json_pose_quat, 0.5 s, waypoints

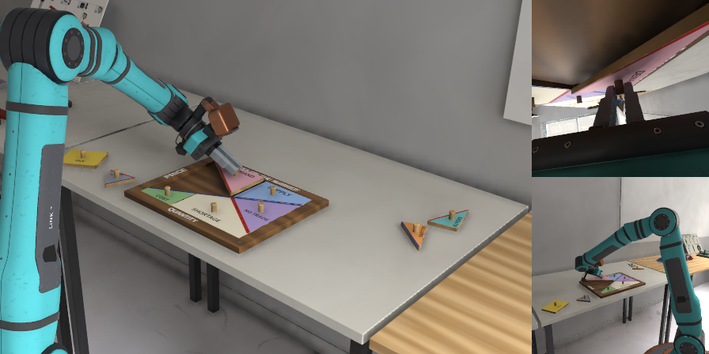R 665 284 45, 45 -67 -59, 83 56 0, 12. Base. Camera -124 -1105 776, 48 76 -43, 85 -53 1
{"arm": {"position": [0.665, 0.284, 0.045], "rotation": [0.399, 0.420, 0.787, -0.213], "gripper": 0.012}, "base": [0.000, 0.000, 0.000]}

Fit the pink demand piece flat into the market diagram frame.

{"arm": {"position": [0.669, 0.283, 0.036], "gripper": 0.000}}
